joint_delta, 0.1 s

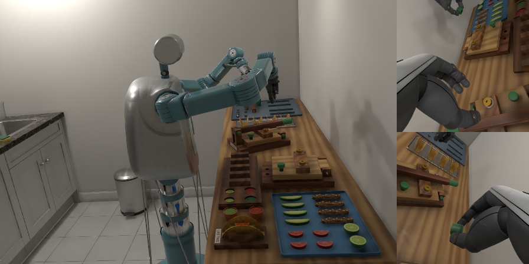R joints 107 29 -84 90 -84 65 -172, 518 -40 331, 0 1 -100, 57 82 1, 5, tips 15 34 124, 15 64 125, 7 45 63. L joints 68 47 -26 95 89 -100 -23, 485 268 316, 0 0 -100, -47 88 0, 43, tips 15 -18 124, 24 -76 125, 6 -76 125. Torso joints 364. Base. Camera 46 -1578 734, 7 95 -31, 99 -11 -11

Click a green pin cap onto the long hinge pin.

R501497499498499501501495t501511497i501489497m500500500 L498502502499501501498501t500501500i500500500 B483465478
